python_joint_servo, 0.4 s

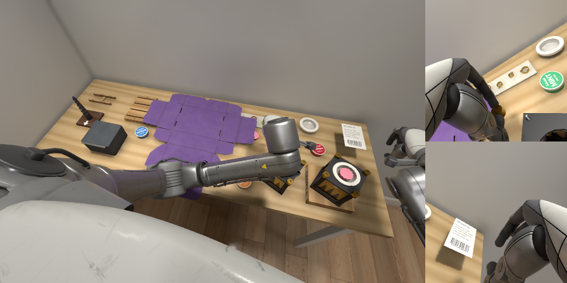R joints 12 43 -22 121 9 -67 42, 626 -336 992, 30 -6 -95, 95 0 30, 14, tips 16 29 122, 18 72 124, 7 47 80, -11 43 71. L joints 27 6 -52 105 -14 -100 70, 569 -5 928, 8 -2 -100, -97 -24 -8, 5, tips 17 -36 122, 18 -65 123, 7 -49 68, -11 -46 60. Torso joints 824. Base. Head 24 56. Camera 121 27 1511, 51 23 -83, 40 -92 0
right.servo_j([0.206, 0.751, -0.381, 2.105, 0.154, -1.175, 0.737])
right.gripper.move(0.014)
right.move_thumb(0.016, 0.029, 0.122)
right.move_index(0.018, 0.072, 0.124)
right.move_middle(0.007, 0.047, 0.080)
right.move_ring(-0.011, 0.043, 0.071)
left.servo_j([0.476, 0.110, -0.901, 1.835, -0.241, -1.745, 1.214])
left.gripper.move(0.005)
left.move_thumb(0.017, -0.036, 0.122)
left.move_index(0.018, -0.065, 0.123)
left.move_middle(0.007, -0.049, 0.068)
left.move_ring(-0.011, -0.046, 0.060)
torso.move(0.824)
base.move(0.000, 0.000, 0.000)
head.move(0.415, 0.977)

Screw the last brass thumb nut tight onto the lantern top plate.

right.servo_j([0.208, 0.750, -0.382, 2.107, 0.153, -1.178, 0.737])
right.move_thumb(0.016, 0.030, 0.123)
left.servo_j([0.511, 0.044, -0.897, 1.768, -0.188, -1.797, 1.187])
left.gripper.move(0.000)
left.move_thumb(0.016, -0.043, 0.120)
left.move_index(0.019, -0.058, 0.120)
head.move(0.413, 0.977)
